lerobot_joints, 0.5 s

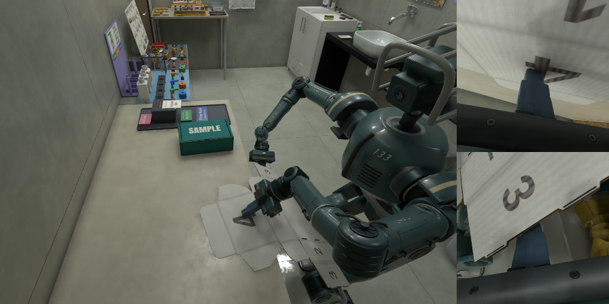R joints 60 82 -98 110 -33 39 -118, 347 -238 704, 13 82 -55, 98 -1 21, 0. L joints 102 20 -111 116 -132 75 -68, 484 24 821, 68 -5 -73, -3 100 -9, 0. Torso joints 247. Base. Camera 637 527 1525, -13 -75 -65, -99 15 2
{"right_j1.pos": 60.2, "right_j2.pos": 81.5, "right_j3.pos": -97.8, "right_j4.pos": 109.7, "right_j5.pos": -33.1, "right_j6.pos": 38.8, "right_j7.pos": -117.5, "right_grip.pos": 0, "left_j1.pos": 101.9, "left_j2.pos": 19.6, "left_j3.pos": -111.3, "left_j4.pos": 116.1, "left_j5.pos": -131.6, "left_j6.pos": 75.2, "left_j7.pos": -68.1, "left_grip.pos": 0, "t1.pos": 247.0, "forward.pos": 0.0, "left.pos": 0.0, "turn_left.pos": 0.0}

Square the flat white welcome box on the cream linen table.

{"right_j1.pos": 64.7, "right_j2.pos": 85.6, "right_j3.pos": -94.6, "right_j4.pos": 116.3, "right_j5.pos": -38.8, "right_j6.pos": 41.1, "right_j7.pos": -106.1, "right_grip.pos": 0, "left_j1.pos": 101.3, "left_j2.pos": 19.5, "left_j3.pos": -111.7, "left_j4.pos": 115.5, "left_j5.pos": -131.1, "left_j6.pos": 74.5, "left_j7.pos": -68.5, "left_grip.pos": 0, "t1.pos": 246.4, "forward.pos": 0.1, "left.pos": 0.0, "turn_left.pos": 0.0}
